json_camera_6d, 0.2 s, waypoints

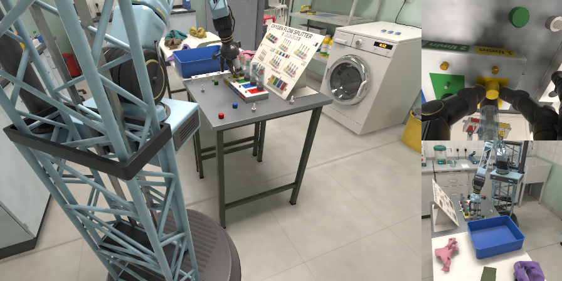R 132 -372 1210, 28 67 69, -40 -57 72, 16, tips 0 -20 174, 30 97 176, 0 19 176, -30 95 177. Base. Camera 1290, -5 -80 -60
{"arm": {"position": [0.132, -0.372, 1.210], "rotation": [-0.875, 0.473, -0.105, -0.397, -0.575, 0.715], "gripper": 0.016, "thumb": [0.000, -0.020, 0.174], "index": [0.030, 0.097, 0.176], "middle": [0.000, 0.019, 0.176], "ring": [-0.030, 0.095, 0.177]}, "base": [0.000, 0.000, 0.000]}

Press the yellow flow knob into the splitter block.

{"arm": {"position": [0.132, -0.372, 1.211], "rotation": [-0.876, 0.469, -0.111, -0.397, -0.572, 0.718], "gripper": 0.001, "thumb": [0.000, 0.001, 0.165], "index": [0.030, 0.096, 0.176], "middle": [0.000, -0.015, 0.160], "ring": [-0.030, 0.095, 0.177]}, "base": [0.000, 0.000, 0.000]}
